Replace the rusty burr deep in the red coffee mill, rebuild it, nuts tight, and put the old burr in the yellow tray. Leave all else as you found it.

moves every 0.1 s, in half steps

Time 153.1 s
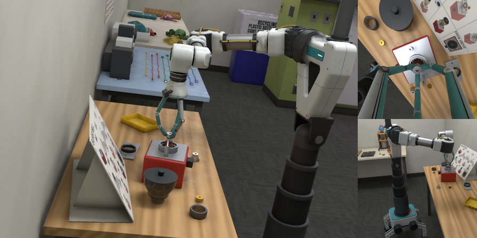C519 R514643632500600500444500583020t500484700i513509699m486509699e535571721

R504498500502454500500t500512496i485490494m513491494
R504498500500406500500e498484502
R504498500500366500500t500513495m514491494
R504496500500348500500t500514495i482488493m516490493
R504498500500342500500t500513496i485489494m514491495
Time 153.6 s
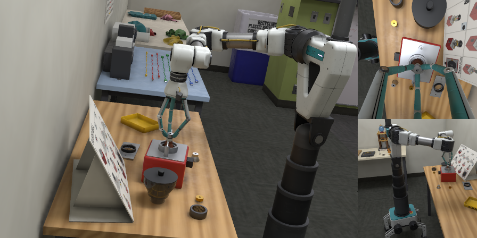C519 R514643632500600500404500528019t500484699i513509699m486509699e535569721

R502496500500340500500t500514496i482487493m516490494e498484504
R502496500500338500500t500516495i480486492m518489493
R502498500500338500500t500517494i479485491m519488492
R502498500500338500500e498484500
R502498500500340500500
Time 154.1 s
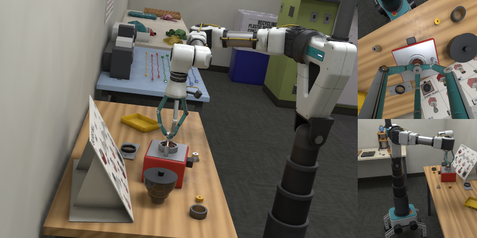C519 R514643632500600500430500428019t500485699i513509699m486509699e534566721

R502498500500340500500
R502498500500340500500
R502498500500338500500e498484498
R502498500500338500500
R502498498500338500500
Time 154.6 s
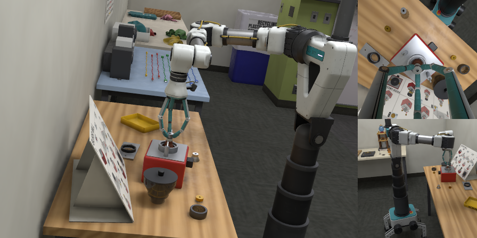C519 R514643632500600500531500405019t500485699i513509699m486509699e534563721

R502498498500338500500
R502498498500338500500e498486496
R502498498500338500500
R502498498500340502500
R502498498500340502500
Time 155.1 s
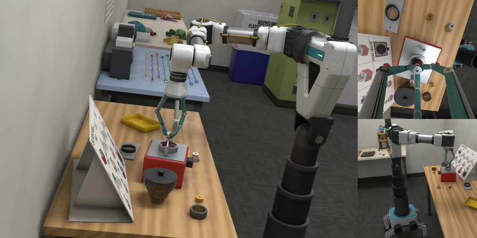C519 R514643632500600500598500482019t500485699i513509699m486509699e534561721

R502496498500340500500e500490504
R502494498500338500500i481484491m519489492
R502492498500338500500
R504492498500346500500e500486504
R504492500500386500500
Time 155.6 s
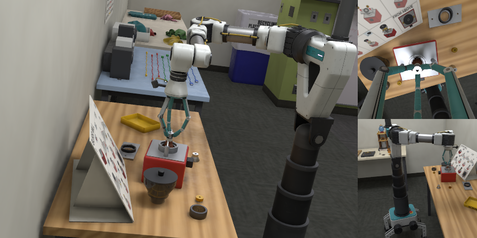C519 R514643632500600500563500578019t500485699i513508699m487509699e534559721

hold
R502496498500472500500
hold
hold
hold
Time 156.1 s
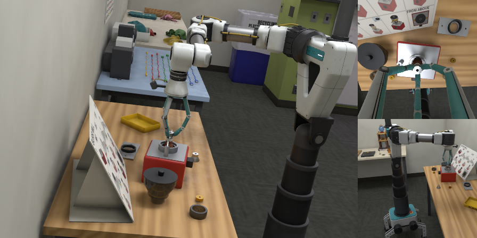C519 R514642632500600500547500588019t500485699i513508699m487509699e534558721

R516482493500506500500
R531468486500516500500
R568458467500534500500i479486490
R601466451500550502500
R620502439500566500500
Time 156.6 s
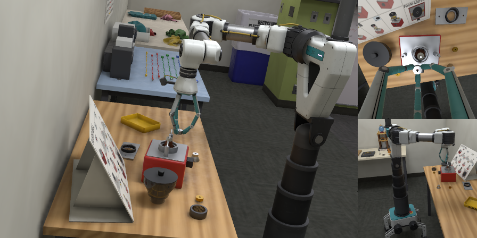C519 R524637627500600500562500578019t500485699i513508699m487509699e533556719

R626548437500576500500e488532447
R614594444500580500500e492560444
R601626451500580500500e498586444
R589642458500578498500m517488493
R582650462500576498500t500514495i482487492m514489494
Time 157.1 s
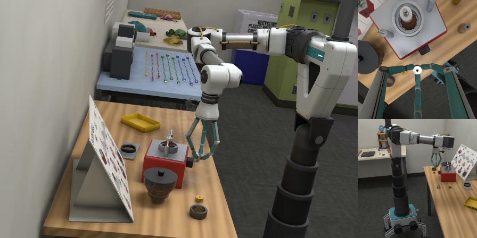C519 R545657617500600501593500537019t500485699i513509699m486509699e532568707

R572642465500572500500t500512496i485489493m512491495
R564630469500564500500t500512497i485489494m512492496
R550604476498550502500t500514496i484488493m514491495
R537578483498536502500t500516495i482487492m516490494
R523556490
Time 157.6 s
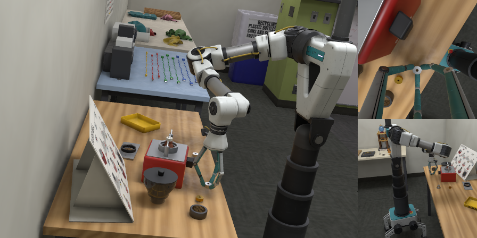C519 R555680613500600500600500500019t500484699i513508699m486509699e536587700

R512538495
R506524498
hold
hold
hold
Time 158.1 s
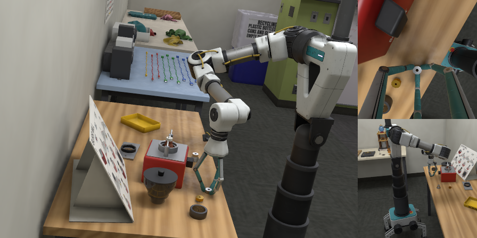C519 R556684612500600500600500498019t500484699i513508699m486509699e537591699

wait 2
R502498498t500512496i486490494m512492495
R502496498t500504499i495497499m504497499
Rt500499500i501500500m499500500
Rt500499500i501500500m499501500
Rt500498500i501501500m499501500
Rt500498500i502501500m498501500
Rt500495500i505503500m495502500
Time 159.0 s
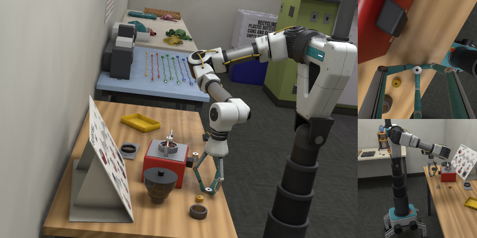C519 R556684612500600500600500498026t500480700i516510700m483510700e537590699

Rt500494500i506503500m495502500
Rt500496500i505502500
R502494500500502500500t500499500i501500500m500500499
R500474500500504500500t500501500m501500500
R492446505500512500500i499499500
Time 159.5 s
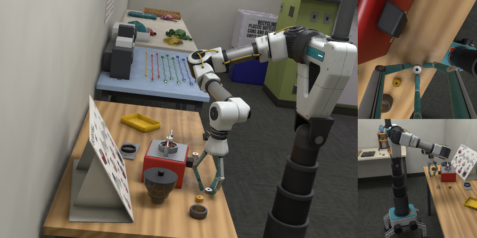C519 R556682612500600500600500497035t500476700i520512700m480512699e537590699

R473408512500530500500
R454378523500550500500
R438356530502566500500
R428344535502576500500e484418553
R424340537502580500500e486412551
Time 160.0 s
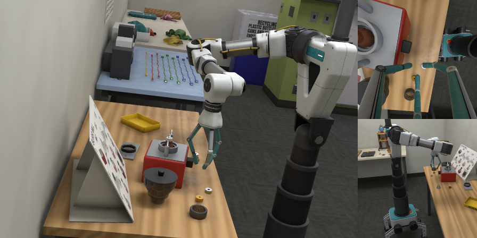C519 R545658617500600500592500461034t500477700i520512700m480512700e534580706

R417346540502582500500
R403372549502584500500
R386406556502582500500
R382448560500574500500
R388480556500564500500
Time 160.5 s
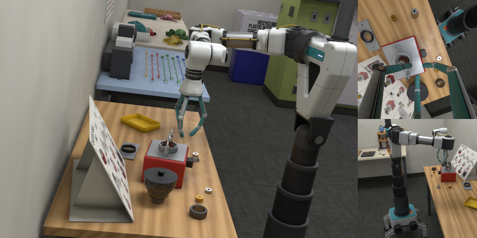C519 R525638627500600500559500419034t500477700i520512700m480512700e533567717

R415500544500546500500
R442508530500532500500
R469506516
hold
hold
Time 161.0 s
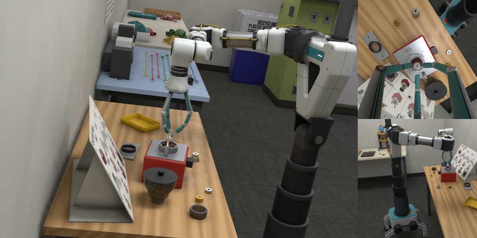C519 R515638632501600500543499410034t500477700i520512700m480512700e535567722

R500498498502502502500
hold
R502498498
hold
hold
R502520498
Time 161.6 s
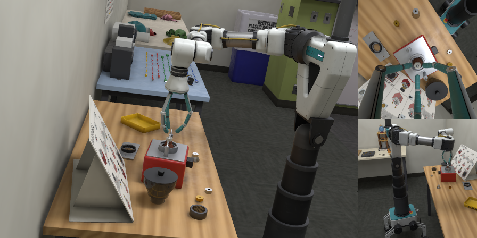C519 R514639632500600501543500409034t500477700i520512700m480512700e534567721

R502540498
R502550498
R502544498
R502528498
hold
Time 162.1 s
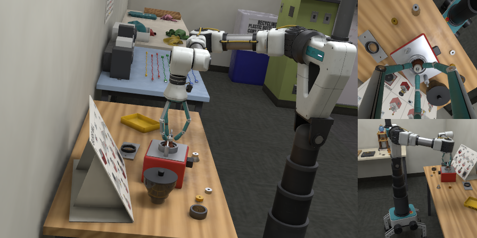C519 R514646632500600501543501410034t500477700i520512700m480512700e535571721

hold
hold
hold
Rt500503500i497498500m502498500
Rt500505500i496497500m504497500
Rt500505500i495497500m504497500
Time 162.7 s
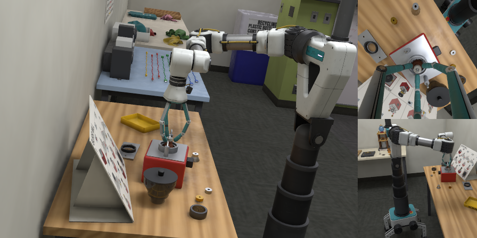C519 R514647632500600501543500410029t500479700i517510700m482510700e535571721

Rt500505500i495497500m504498500
Rt500505500i495497500m504498500
Rt500505500i495497500m504498500
Rt500501500i500500499m505497500
Rt500504498i494496497m505497498
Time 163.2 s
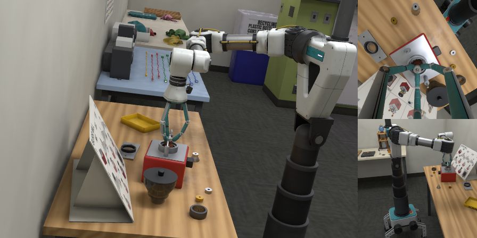C519 R514647632500600501543501410020t500484700i514508700m487508700e535571721

Rt500510496i487492494m511493495
Rt500511496i485492495m512493495
R502496500i486492495
R502480498
R502464500i488491495
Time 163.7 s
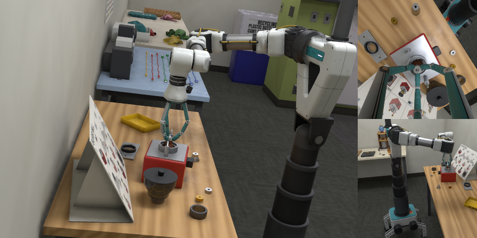C519 R514646632500600501543501410017t500485699i513508699m487508699e535571721

R499448508m511492495e499468512
R496442522
R486438557
R476442590
R468468621
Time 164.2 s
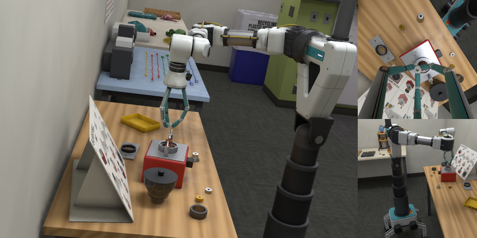C519 R511635641500600500543501410017t500485699i513508699m487508699e536565727

R463502635
R465550631
R468590619
R475620602e547538565
R476634590e542540551
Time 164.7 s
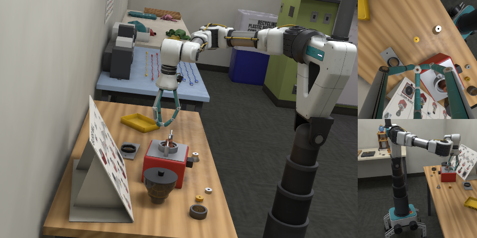C519 R504648665500600500543500410017t500485699i513508699m488508699e545568745

R478642584
R482642579
R483632573t500511497i486490495m512491495
R486616563t500512496i484489494m514489494
R489592547t500514495i483488493m516489493
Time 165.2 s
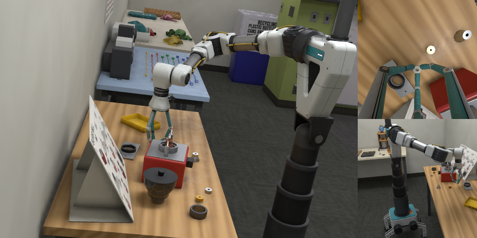C519 R500675679501600501543500410017t500485699i512507699m487507699e551576750

R494568532t500510497i488492496m511492496
R497548518i489492496
R501534508
hold
hold
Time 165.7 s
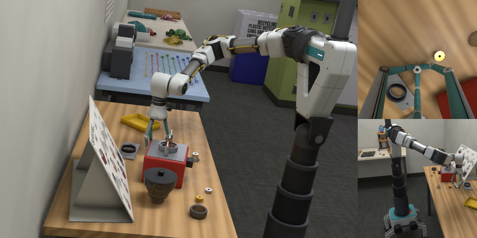C519 R499684683500600501543500410017t500485699i513508700m487508699e553580751

hold
R502498498
hold
R502498498
Rt500507498i491493497m508494497
Rt500502499i497498499m503498499
R502496498t500499500i501500500m499500500
Rt500499500i501501500m499501500
Rt500499500i502501500m498501500
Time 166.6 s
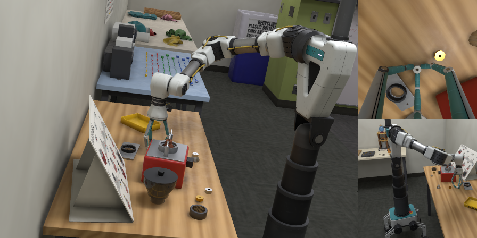C519 R499684683500600501543500410021t500483699i514509700m486509699e553580751

Rt500498500i502501500m498501500
Rt500495500i505503500m495503500
Rt500494500i506503500m494503500
Rt500495500
hold
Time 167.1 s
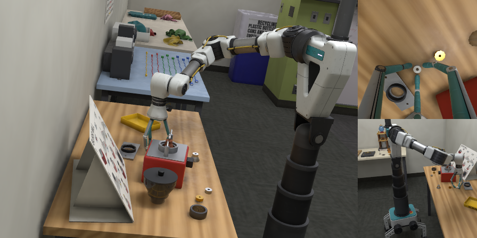C519 R499684683500600501543500410035t500476699i521512700m479512699e553580750

R502494498
R504476496
R505452488
R512418469e492468505
R516392449e484460497
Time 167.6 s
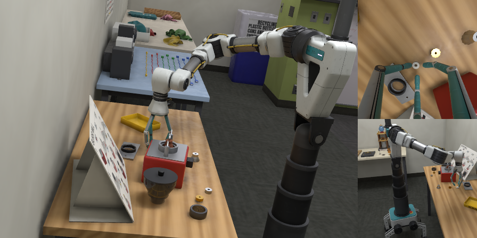C519 R500676680500600500543500410036t500476699i521512700m479512699e553578751

R523372430e477452490
R524362420
R526356416
R528358412
R531364404
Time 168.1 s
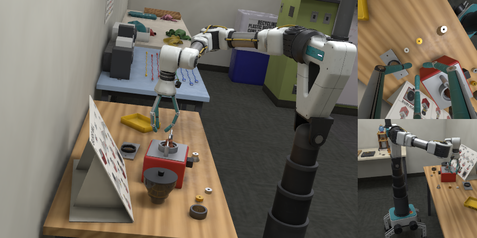C519 R504650665499600500542501409036t500476699i521512700m479512699e547570747

R533376393
R537412377
R541452367e451488407
R541486371e457502407
R536502385e466506414
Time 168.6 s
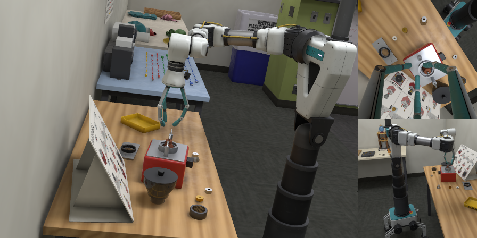C519 R512637641500600501543501410036t500476699i521512700m479512699e538565731

R528508414e478510437
R520508442e487508459
R512506469
hold
R504500494
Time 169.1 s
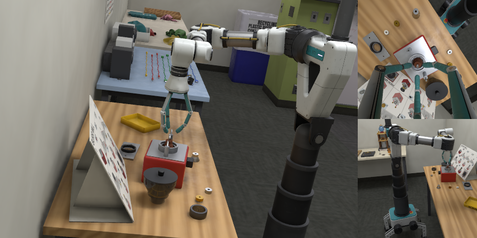C519 R514638632500600501543501410036t500476699i521512700m479512699e534566721

hold
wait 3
R502516498500498500500
R502534498
R502552498
R502558498500498500500
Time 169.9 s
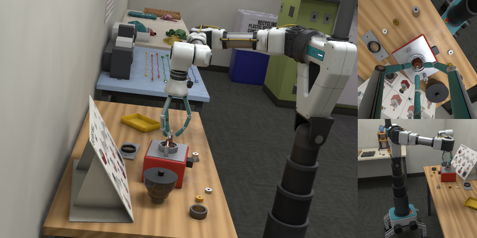C519 R514643632500600501543500410036t500476699i521512700m479512699e535569721

R502550498
R504540500
hold
hold
hold
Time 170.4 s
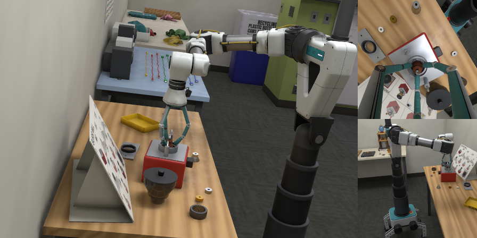C519 R514650632500600501544500410036t500476699i521512700m479512699e535572721

R502500498
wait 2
Rt500502500i497498500m502499500
Rt500505500i495497500m504498500
Ri495497500m504498500
Rt500504500i495497500m504498500
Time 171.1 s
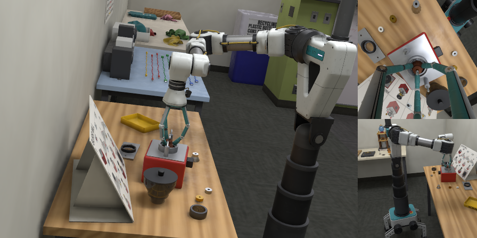C519 R514651632500600500544500410027t500480699i517509700m482510699e535573720

Rt500504500i495497500m504498500
Rt500504500i499500499m504498500
Rt500499500i500500499m504498500
Rt500502499i495497498m503498499
Rt500509497i486492496m510494496
Rt500510497i485492495m511493495
R502494500t500511497i485491495m513492495
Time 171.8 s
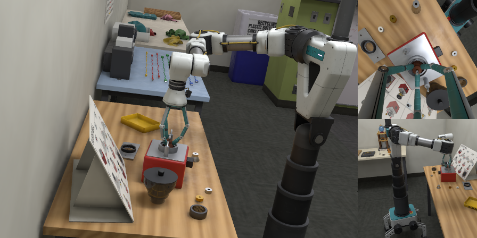C519 R514651632500600500544500410019t500483699i513508699m487508699e535573720

R502480498t500511496i485490494m514492494
R502462498m514492495
R502446498t500512496i484490493m514491494
R502438500t500513496i481489492m516490493
R502434500t500512497i484490494m514491495
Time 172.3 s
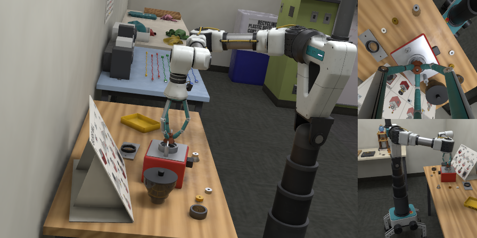C519 R514643632500600500544500410019t500484699i513508699m487508699e535570721

R504434506t500513496i482488493m516490494
R512442531t500515495i480487491m518488492
R523450565t500516495i479486491m519488492e521472571
R534460606e540474609
R542470635e557476632
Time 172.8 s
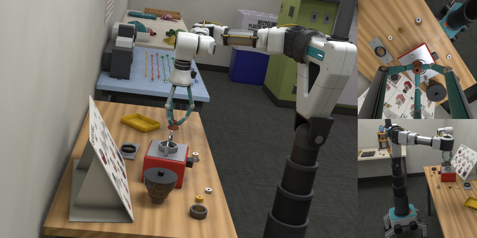C519 R517633642500600500544500410018t500484699i513508699m487508699e537564729

R547494651e577490647
R549522655e588498642
R546558647
R542584633
R539608622
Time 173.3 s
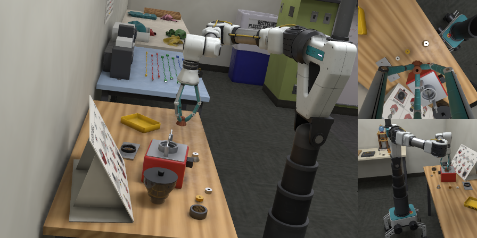C519 R525642671500600500544500410018t500484699i513508699m487508699e553564756

R536620610
R536628606
R533630602
R531622594
R528608582
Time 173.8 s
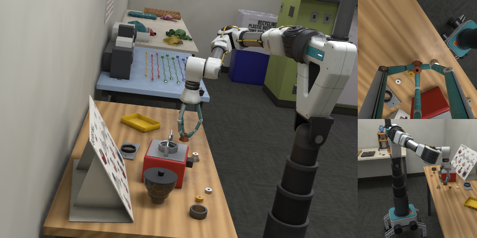C519 R531667692501600500544500410018t500484699i513508699m487508699e569570770

R522586563
R515564545
R510546525
R505532514
R504520504m518487492
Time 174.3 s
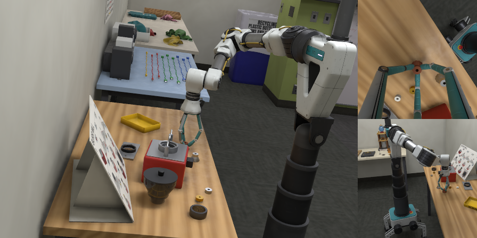C519 R533679699500600500544500410018t500484699i513508699m487508699e574572773

hold
hold
hold
hold
Rt500508498i490493496m509494497
R502496498t500501500i500500501m500500501
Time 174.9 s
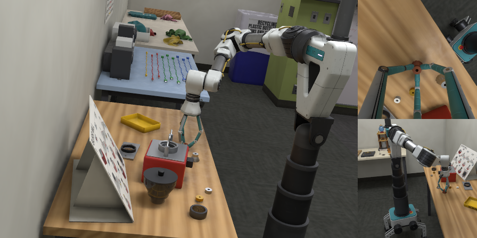C519 R533680700500600500544500410019t500483699i513508699m487508699e574572773

Rt500499500i501500500m499500500
Rt500499500i501501500m499501500
Rt500498499i501501499m499501499
Rt500498499i502501499m498501499
Rt500493500i507503500m494504500
Rt500494501m494503500
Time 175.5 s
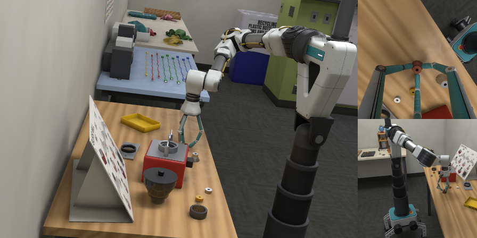C519 R533680699500600500544500410032t500477699i519511699m481511699e574572773

hold
R504492498m498501500
R506474494
R511458479
R526454444e481494489
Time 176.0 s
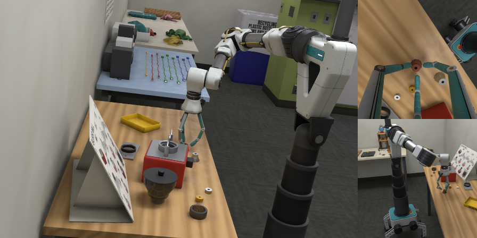C519 R534676698500600500544500410038t500475699i521512700m478512699e574572773

R544462411e462512471
R553476392e449524458
R551488396e451532455
R540496419e461528463
R528500446e474518474
